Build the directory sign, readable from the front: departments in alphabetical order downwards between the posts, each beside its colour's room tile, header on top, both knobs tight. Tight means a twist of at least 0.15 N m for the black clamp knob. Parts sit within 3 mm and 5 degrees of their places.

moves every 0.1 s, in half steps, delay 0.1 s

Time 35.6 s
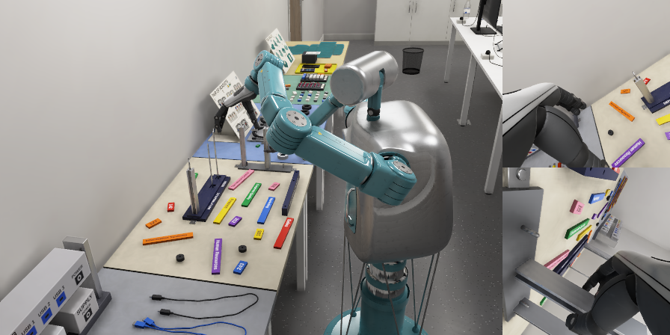C528 R510722718408531524475501403023t515520624i515573625m506543574e596652698 L486635580500600500600500496096t515512623i521394624m504394625e522612510

Rt500504500i500495500
Rt500504500i500495500
Rt500504500i500495500
Rt500504500i500495500
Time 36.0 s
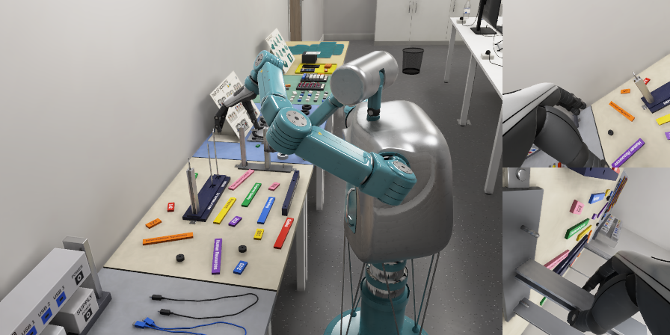C528 R510722718408531524475501403016t515525624i515568625m506543574e596652698 L486635580500600500600500496096t515512623i521394624m504394625e522612510

Rt499504500i500495500
Rt499504500i500497500
Rt500506498i501493498
Rt502518494i503482493m500500498
Rt503528489i505472488m500500497
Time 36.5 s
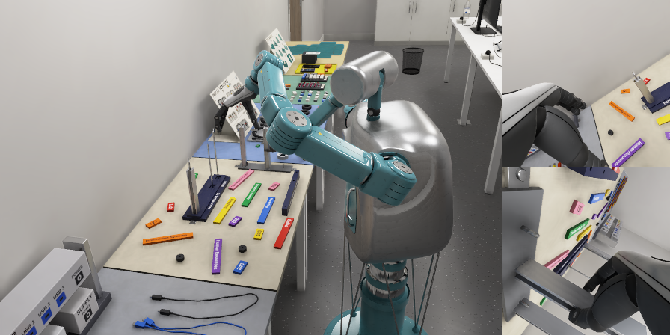C528 R510722718408531524475501403011t515527625i515564626m506543574e596652698 L486635580500600500600500496096t515512623i521394624m504394625e522612510

Rt503530488i505471487m500500497
Rt503530488m500500497
R500500500m500500497
R500494500m500500497
